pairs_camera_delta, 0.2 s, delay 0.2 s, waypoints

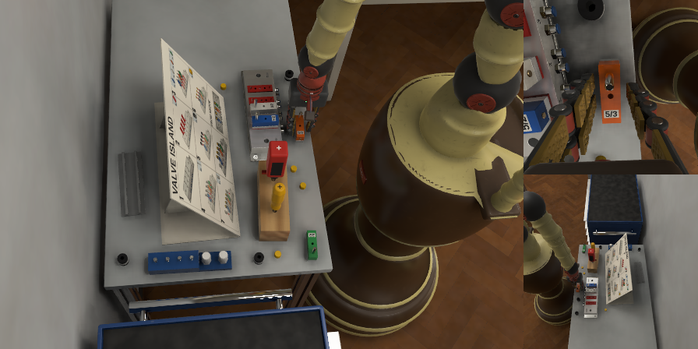R 105 -134 1485, -7 46 89, 100 1 7, 37. Base. Camera 1280, 7 -46 -89

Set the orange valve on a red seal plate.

position x=+1 y=+0 z=+0 rotation rx=-0.2 ry=-0.2 rz=-0.6 grip=-18 | base forward=+0 left=+0 turn_left=+0.0
